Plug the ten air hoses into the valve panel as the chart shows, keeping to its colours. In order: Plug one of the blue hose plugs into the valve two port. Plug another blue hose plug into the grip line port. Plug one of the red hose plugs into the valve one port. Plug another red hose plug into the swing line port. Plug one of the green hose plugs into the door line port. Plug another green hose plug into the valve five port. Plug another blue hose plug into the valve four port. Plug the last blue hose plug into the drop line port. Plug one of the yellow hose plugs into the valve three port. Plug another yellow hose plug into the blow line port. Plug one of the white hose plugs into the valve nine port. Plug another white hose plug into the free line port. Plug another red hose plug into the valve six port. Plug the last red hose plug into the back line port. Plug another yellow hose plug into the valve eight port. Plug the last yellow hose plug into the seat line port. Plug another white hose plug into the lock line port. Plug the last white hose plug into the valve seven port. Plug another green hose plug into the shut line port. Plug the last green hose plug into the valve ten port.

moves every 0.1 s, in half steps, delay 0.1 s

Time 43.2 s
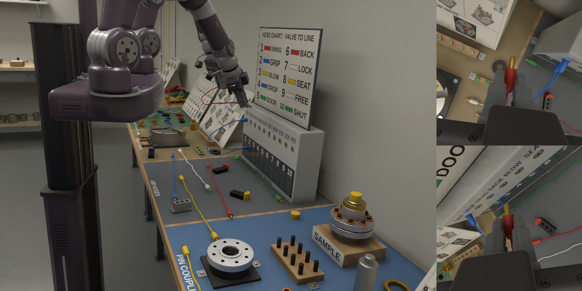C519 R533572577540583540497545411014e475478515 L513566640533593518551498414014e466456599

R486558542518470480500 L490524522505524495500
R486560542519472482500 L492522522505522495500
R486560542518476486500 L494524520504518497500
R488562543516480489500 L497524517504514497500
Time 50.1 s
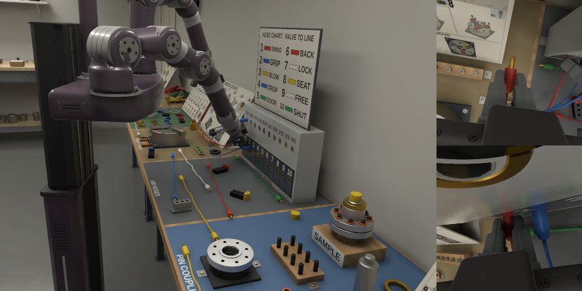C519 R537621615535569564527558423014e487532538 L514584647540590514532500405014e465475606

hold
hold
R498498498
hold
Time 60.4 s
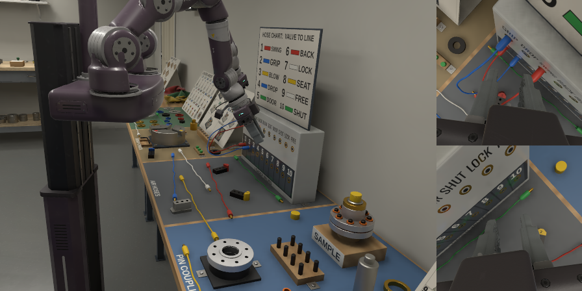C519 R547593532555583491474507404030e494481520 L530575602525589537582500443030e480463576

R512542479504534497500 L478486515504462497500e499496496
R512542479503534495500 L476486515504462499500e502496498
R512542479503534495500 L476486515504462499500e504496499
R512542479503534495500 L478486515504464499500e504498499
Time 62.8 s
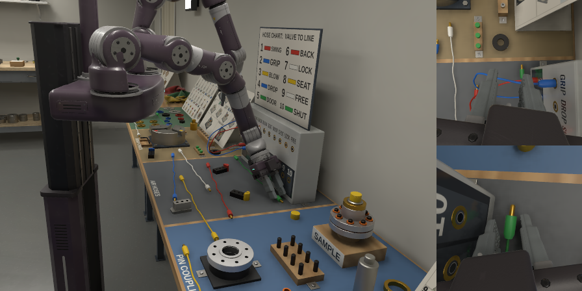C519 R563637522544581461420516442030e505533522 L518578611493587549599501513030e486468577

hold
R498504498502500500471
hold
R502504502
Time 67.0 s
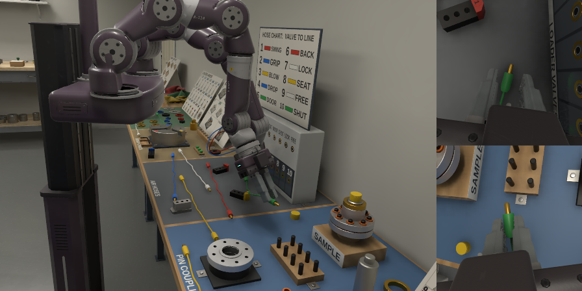C519 R547612467545581462420517442014e511497488 L538629561495587550599500511030e507519544

hold
L500516498500508500500
L499532496500516500500
L499538496500516500500
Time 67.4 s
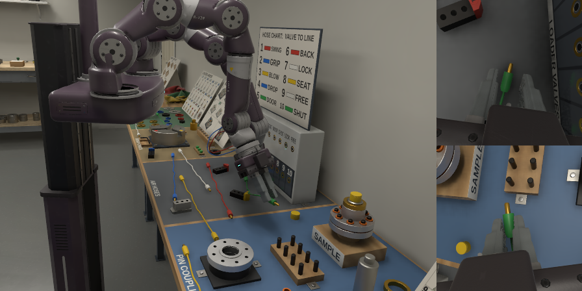C519 R547612467545581462420517442014e511497488 L538632560497586550600500506030e507522544

L499534496500512500500
L498526498
L498518500
L498510500
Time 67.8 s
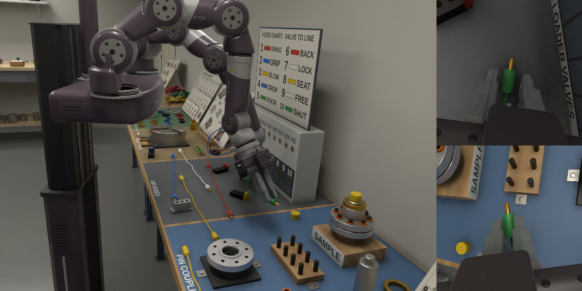C519 R547612467545581462420517442014e511497488 L538639560499586551600500500030e507528543

L498506500
hold
hold
hold
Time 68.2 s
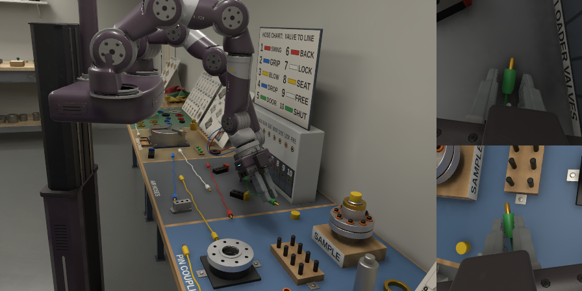C519 R547612467545581462420517442014e511497488 L538639560500586551600500500030e507528543

L498500500498500500470
hold
hold
hold
hold
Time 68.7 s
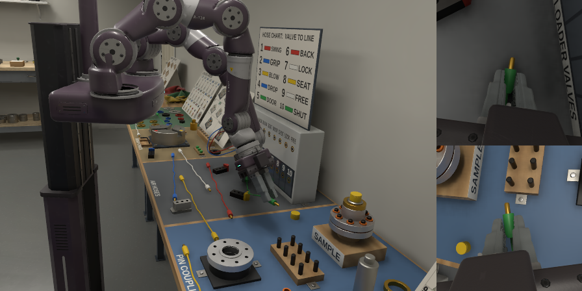C519 R547612467545581462420517442014e511497488 L538639560500587550600500500014e507528543

hold
R498492502 L496484501
R499484504 L496468501500502500500
R498474513500494500500 L496446503500508500500
R499468525498486502500 L497434505500514500500
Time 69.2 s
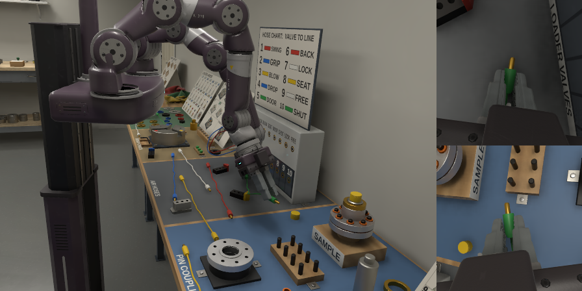C519 R548610468545581463421517441014e510494489 L538633560501587550600500498014e506521543

R500462541498476502500 L498434509500522500500
R503460555498468502500 L498440513502528502500
R504462560497464505500 L496446513502532502500
R504464562497462505500 L496448513500536500500
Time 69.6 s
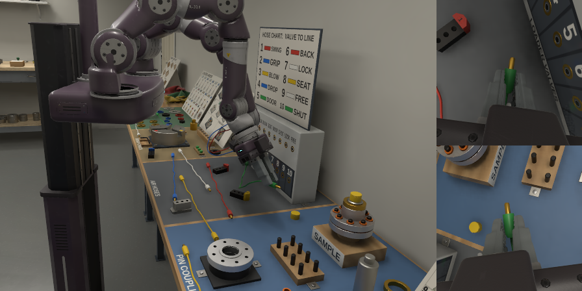C519 R548602478550581471435513425014e507486493 L538620562511587549598500478014e504507544

R503464565496462503500 L498450513500536500500
R503462565496462503500 L498450511500536500500
R503460565496462503500 L496450511502536500500
R503460565498462502500 L496450511502536500500
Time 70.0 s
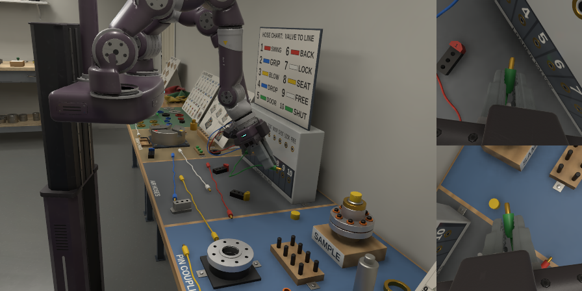C519 R549594492555582483458509410014e502479497 L538610564525587544588499452014e498495548

R502462563496462503500 L496452511500534502500
R502464563496462503500 L496452509500534502500
R503462565496462501500 L496450509500536500500
R501462565496462501500 L496450509500536500500
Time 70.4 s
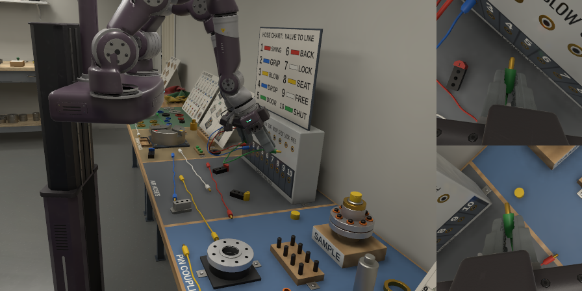C519 R550586506557582496484506401014e497473500 L538599566535586536572500431014e492485553

R501462565496462501500 L496450509500536500500
R500462563498464500500 L496450509502536500500
R502460563498462500500 L496452509502536500500
R502462563496462501500 L495454507500534500500
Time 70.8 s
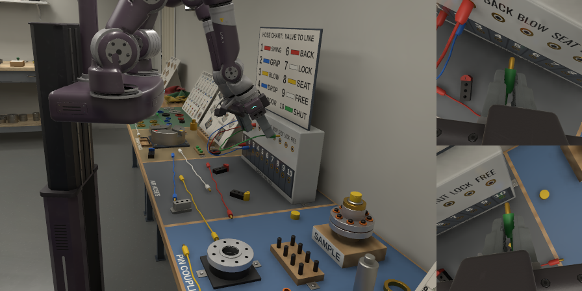C519 R551578519556583509512503401014e492467502 L538589568544586526551500414014e484476560

R501468557496466501500 L497466507500530502500
R500476549498472500500 L500486508500526502500
R502492532500482500500 L506520507500518500500
R504506520500490500500 L509548504500510498500
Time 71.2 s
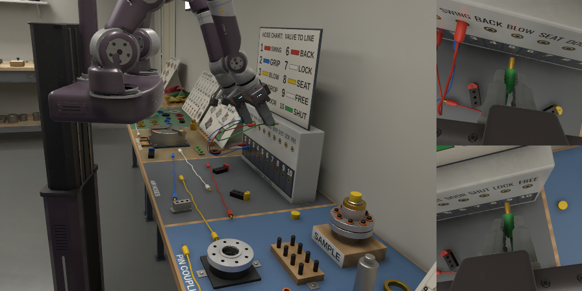C519 R551574530553583518531500405014e490466503 L538586570547586517534500406014e480474564

R504516509 L513570504
R503520504500498500500 L513582504
R502522500 L513588504
R502522500 L513586504
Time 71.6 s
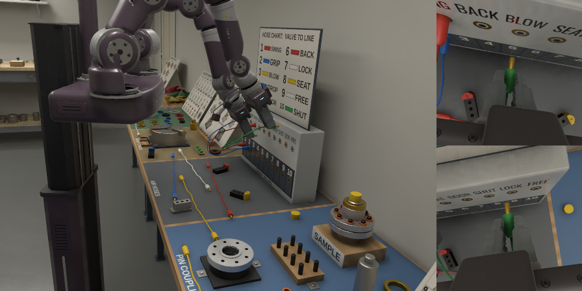C519 R553578531552583519534500406014e493469504 L541604571548586516532500405014e485490565

R502520500 L511582504
R502518502 L511574502
R500514500 L508556500
R500510500 L504538499
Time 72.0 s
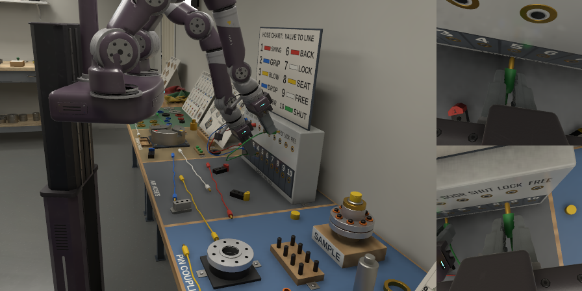C519 R554582531552583519534500406014e495473505 L544619572548586516532500405014e490505565

L500518500
hold
hold
hold
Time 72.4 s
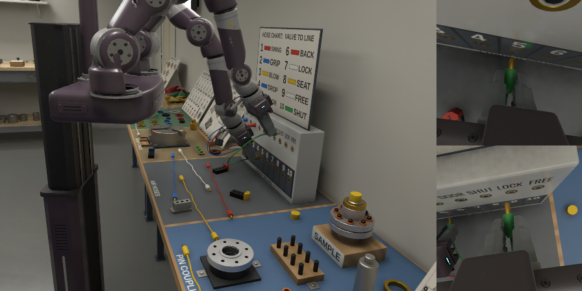C519 R554583531552583519534500406014e495473505 L544622572548586516532500405014e490507565

R498498498
hold
L500498498500502500500
L504496497498502502500
L508496498
L509498502
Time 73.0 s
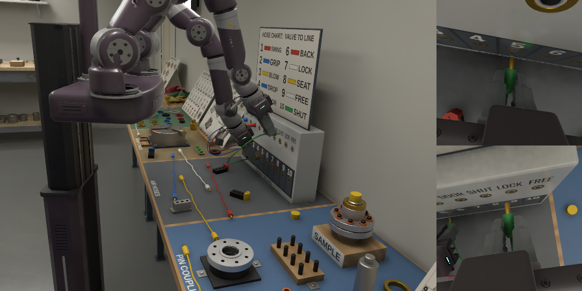C519 R554583531552583519534500406014e495473505 L545622572547587515531500405014e491507565

L509498502
L509498502
L509498502
L509498502
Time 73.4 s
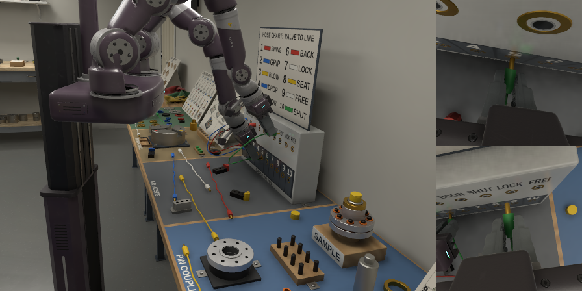C519 R554583531552583519534500406014e495473505 L548622572547587515531500405014e492507566

L509498502
L513496504
L513496504
L517496505
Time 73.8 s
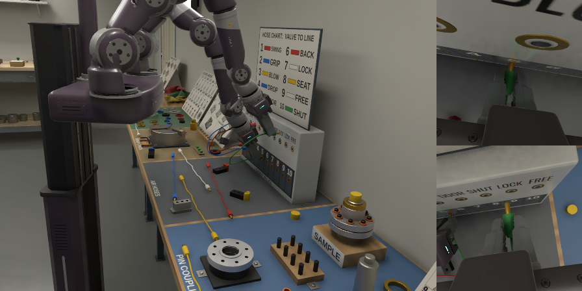C519 R553583531552583519534500406014e495473505 L549622573546587515531500405014e494507566

L517496505
L515496503
L517496505
L519496504
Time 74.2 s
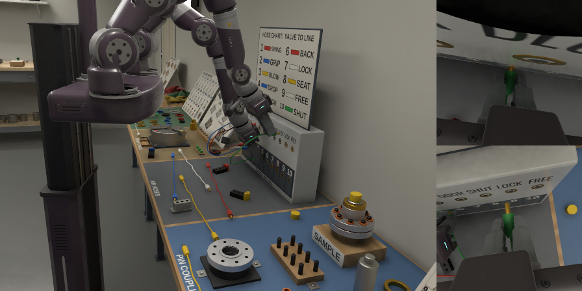C519 R553583531552583519534500406014e495473505 L550622573546588515531500405014e495507567

L522496506
L524496505
L526494507
L526494507
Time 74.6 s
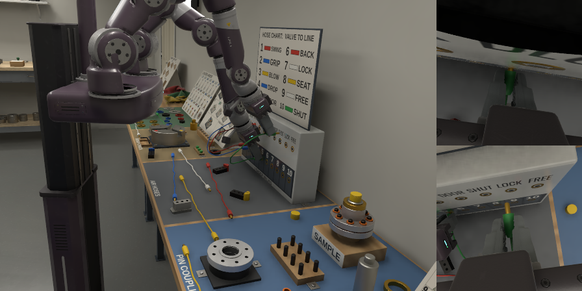C519 R553583531552583519534500406014e495473505 L551622573546588515531500405014e496508567

L524494505
L526494507
L528494509
R504502501500500500500 L533492510
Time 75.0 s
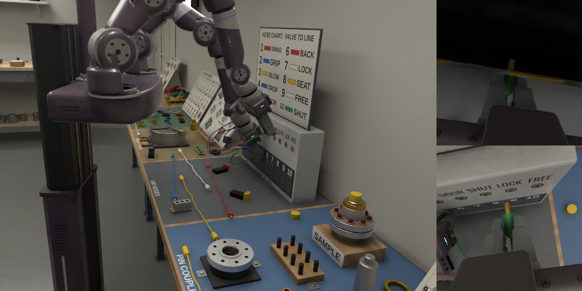C519 R553583531552583519534500406014e495473505 L551622574545588514531500405014e497508567

L535492509
L504502501500500500500
hold
hold
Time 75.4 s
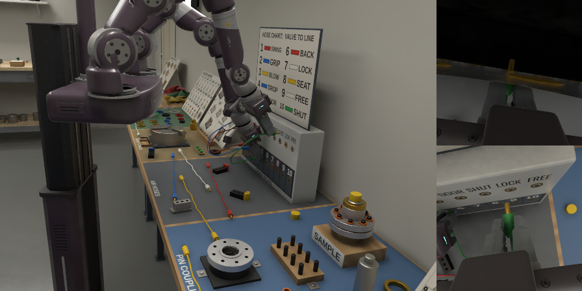C519 R553583531553583519534500406014e495473505 L551622574544589514532500405014e497507567

L505502503
hold
hold
L500502502
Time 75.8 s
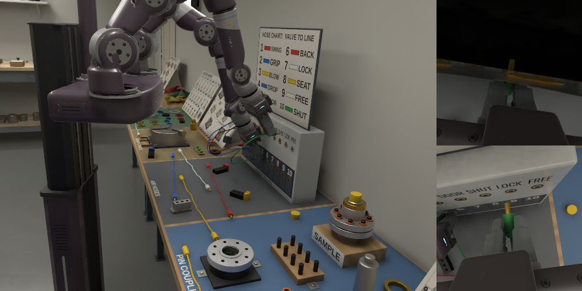C519 R553583531552583519534500406014e495473505 L551622574544588514531500405014e497507567

L498502500
hold
hold
L498498498
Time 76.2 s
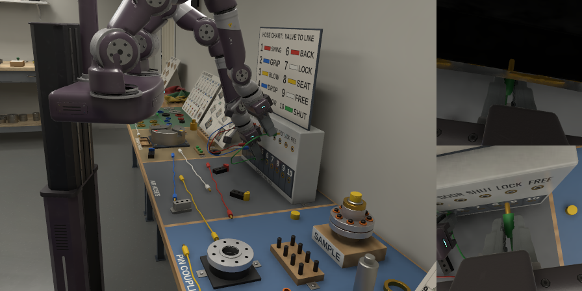C519 R554583531552583519534500406014e495473505 L551622574545588514531500405014e496507567

hold
hold
hold
L498498500500500500516
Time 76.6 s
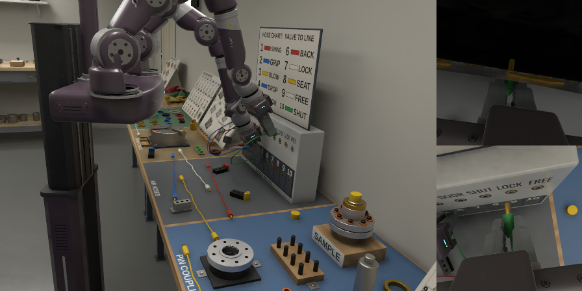C519 R554583531552583519534500406014e495473505 L551622574544588514531500405014e496507567

hold
hold
L498498498
hold
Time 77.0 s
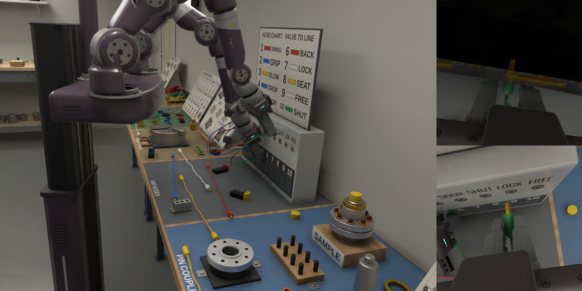C519 R554583531552583519534500406014e495473505 L551622574544588514531500405030e496507567

L496492499
L494484499
L489466496
L485444495
L478420492
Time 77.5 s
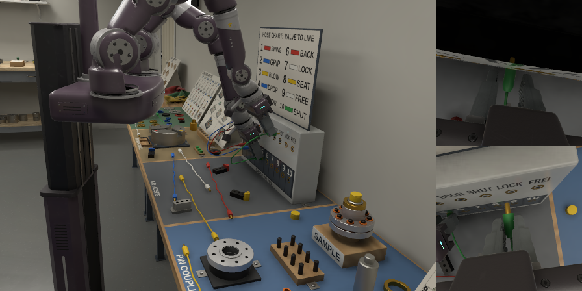C519 R554583531552583519534500406014e495473505 L550617573545588514531500405030e494500567

L474404491
R496498501 L470396492
R495498507 L470394492
R491502524 L470400502
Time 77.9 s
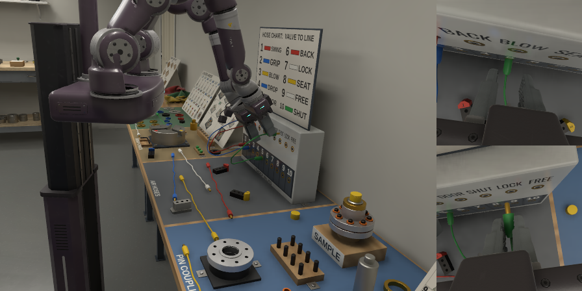C519 R553583531552583519534500406014e495473506 L544596572545588514531499405030e487480566

R487506546 L469410517
R481514567 L466426544
R479520580 L465444568
R483528569 L466456582
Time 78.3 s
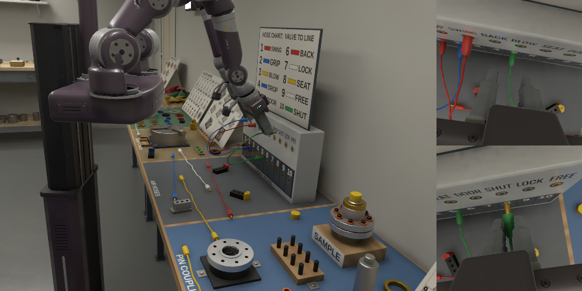C519 R551586542552583518533500406014e494477515 L538579577545588514531499405030e477466571

R492532551 L466464584
R499528525 L473472569
R504520507 L481480547
R504510497 L488488523
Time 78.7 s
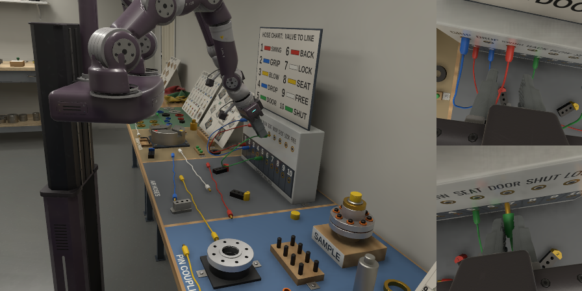C519 R550592552552583518533500406014e495483520 L532572594545588514531499405030e468462578

L493496507
hold
hold
hold
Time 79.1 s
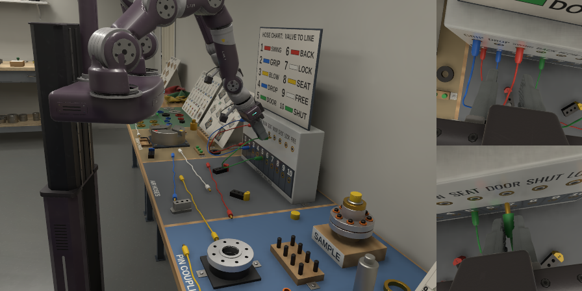C519 R550593552552583519534500406014e495483520 L532571596545588514531500405030e468462578

hold
hold
R497498495 L499498496
hold
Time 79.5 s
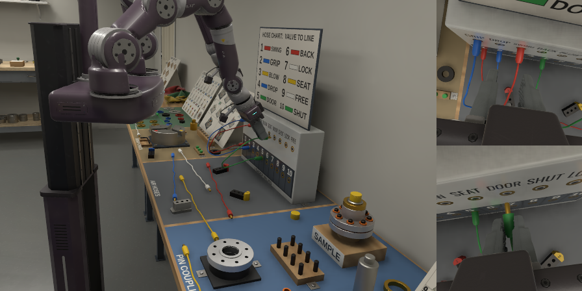C519 R550593552552583519534500406014e495483520 L532571596545588514531500405030e468462578

L497498496
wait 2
R500498498500500498500
R502498500
R504500499
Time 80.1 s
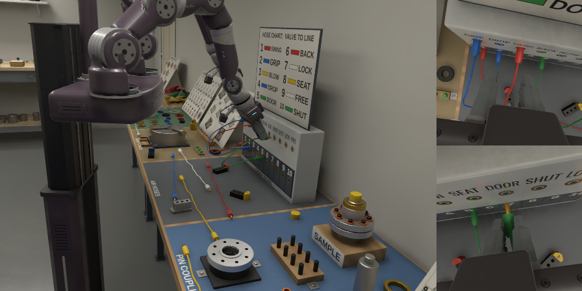C519 R550593552553583519534500406014e495483520 L532571595545588514531500405030e468462578

R504500499502500498500
R504498499
R506496501
R508498500
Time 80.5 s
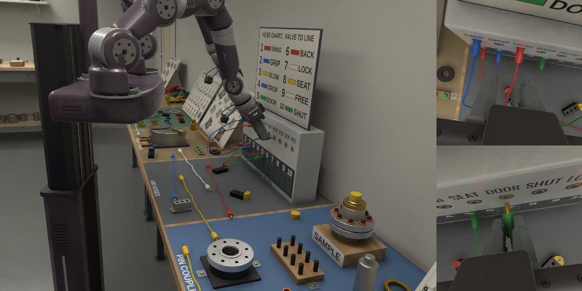C519 R552593552554582519534500406014e495484520 L532571595545588514531500405030e468462578

R508498500
R509498502
R509496502
R509496502
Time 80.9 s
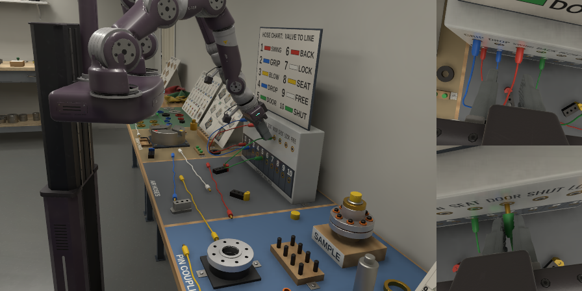C519 R554593552553582519534500406014e496485520 L532571595545588514531500405030e468462578

R511496502
R513494504
R517494505
R520494506
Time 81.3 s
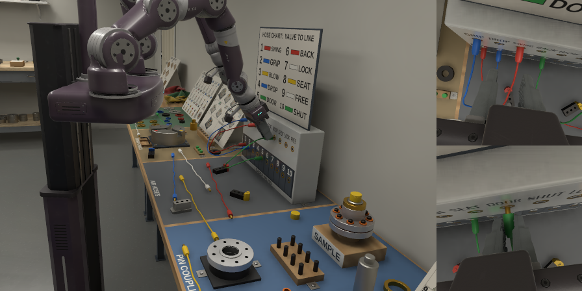C519 R555593553553583519534500406014e497485520 L531571595545588514531500405030e468462578

R515496505
R517494505
R520494506501500496500
R522494506
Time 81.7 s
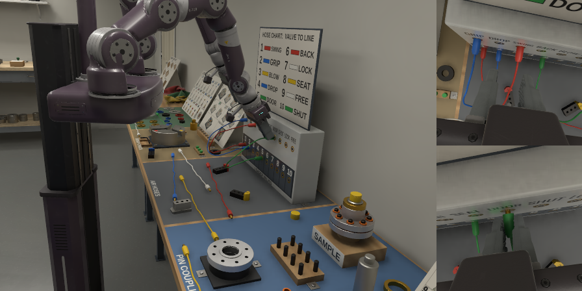C519 R556593553552583518534500406014e498486520 L531571595545588514531500405030e468462578

R522494508
R524494509
R526494509
R524494509
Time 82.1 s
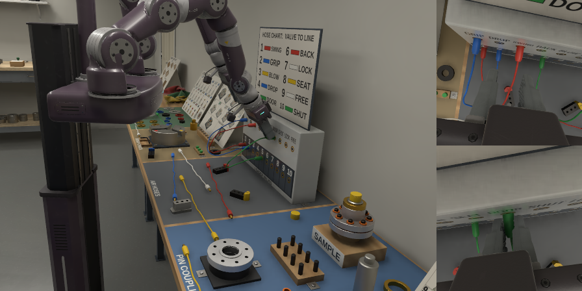C519 R557593553552583518534500406014e498486520 L531571595545588514531500405030e468462578

R524492509
R528492509
R531492510
R533492512
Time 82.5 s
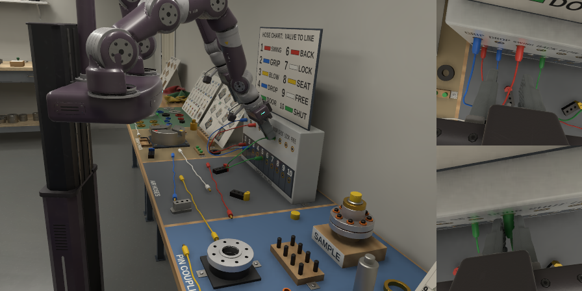C519 R557593553551584518534500406014e499486520 L531571595545588514531500405030e468462578

R533492512
R533492512
R537492513
R540492514
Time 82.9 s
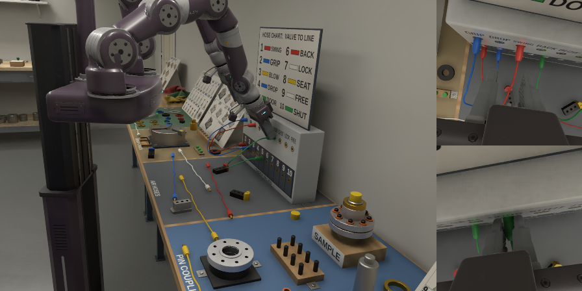C519 R558593553551584518534500406014e499487521 L530570595545588515531500405030e468462578

R506504501500500500500
hold
hold
hold
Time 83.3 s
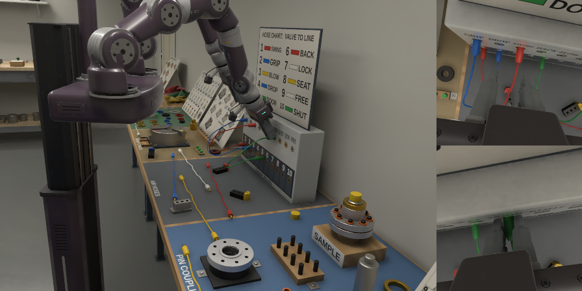C519 R558593553551584517533500406014e499486521 L532571595545588514531500405030e469462578

hold
hold
R504502499
R500502498
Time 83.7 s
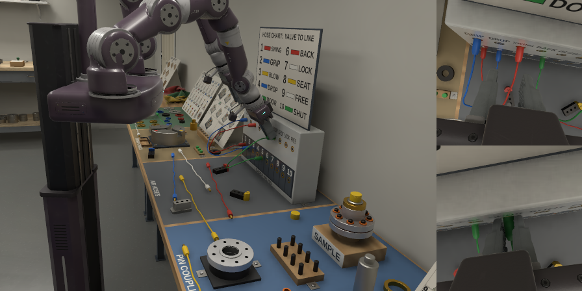C519 R558593553551584518533500406014e499486520 L531571595545588514531500405030e468462578

R498502498
hold
hold
hold
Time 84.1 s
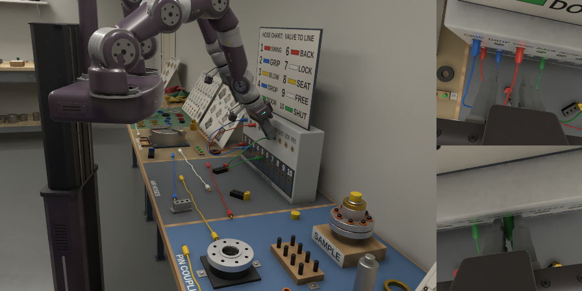C519 R558593553551584518533500406014e498486521 L532571595545588514531500405030e468462578

R498502498500500502516
hold
hold
hold
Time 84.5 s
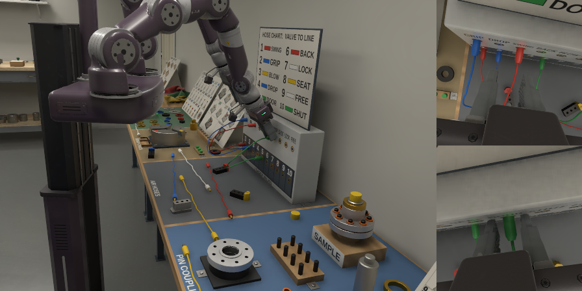C519 R558594553551584518533500406030e499486520 L532571595545588514531500405030e468462578

R498496498
R493484495
R486466493
R478446482500504498500 L495496495500498500500
R471436467500508498500 L492496491500494500500
